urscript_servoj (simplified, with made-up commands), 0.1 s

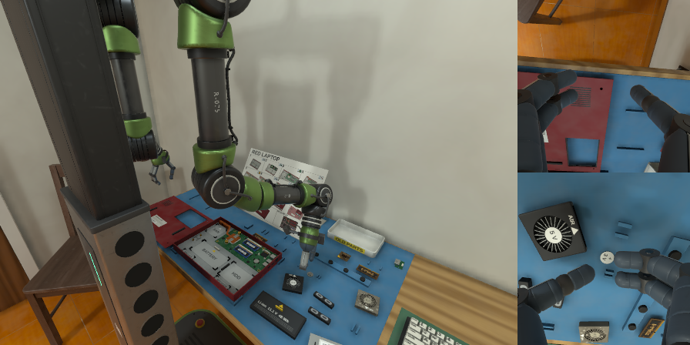R joints 18 -8 83 -23 -105 -37, 309 -336 48, 3 1 -100, 94 33 3, 18, tips 0 -17 127, 12 18 129, -12 18 129. L joints 67 -13 97 39 -71 104, 266 490 108, 0 0 -100, 100 0 0, 57, tips 0 38 146, 12 -37 147, -12 -36 147. Torso joints 838. Base. Camera -245 -623 652, 68 61 -41, 67 -74 0
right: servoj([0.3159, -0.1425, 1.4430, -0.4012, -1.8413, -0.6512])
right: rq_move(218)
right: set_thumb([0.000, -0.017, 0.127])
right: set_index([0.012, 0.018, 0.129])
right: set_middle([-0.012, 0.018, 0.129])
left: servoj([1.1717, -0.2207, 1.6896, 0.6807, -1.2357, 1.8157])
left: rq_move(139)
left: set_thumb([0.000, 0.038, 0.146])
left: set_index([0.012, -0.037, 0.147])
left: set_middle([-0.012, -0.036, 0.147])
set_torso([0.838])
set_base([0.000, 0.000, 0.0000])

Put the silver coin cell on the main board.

right: servoj([0.3102, -0.0982, 1.3234, -0.5013, -1.7159, -0.7851])
right: rq_move(232)
right: set_thumb([0.000, -0.011, 0.125])
right: set_index([0.012, 0.013, 0.128])
right: set_middle([-0.012, 0.013, 0.128])
left: set_index([0.012, -0.037, 0.146])
set_base([0.000, 0.000, -0.0001])
